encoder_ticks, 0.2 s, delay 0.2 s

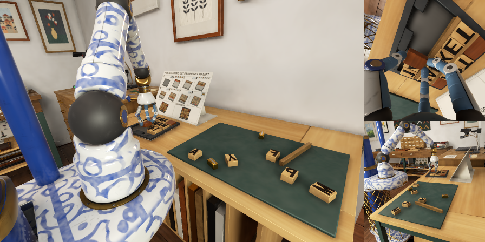R joints -47 38 2 95 -1 47 40, 392 374 62, 0 1 -100, 99 15 0, 36, tips 0 -50 147, 12 7 148, -12 7 148. Torso joints 499. Base. Camera -40 -371 372, 62 70 -36, 73 -68 -7
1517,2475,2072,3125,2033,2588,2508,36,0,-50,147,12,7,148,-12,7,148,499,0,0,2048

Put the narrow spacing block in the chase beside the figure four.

1473,2463,2039,3169,1998,2514,2562,21,0,-45,146,12,4,147,-12,4,147,499,0,0,2048
